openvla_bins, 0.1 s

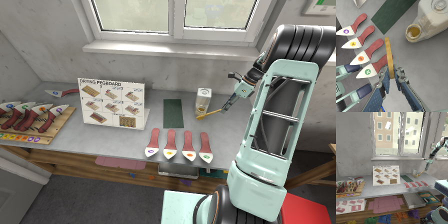R 309 -15 756, -36 69 63, 40 -49 77, 13. Base. Head 6 49. Camera 762, 0 -66 -75

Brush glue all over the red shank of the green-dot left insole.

133 139 129 135 116 131 17 128 128 128 128 128
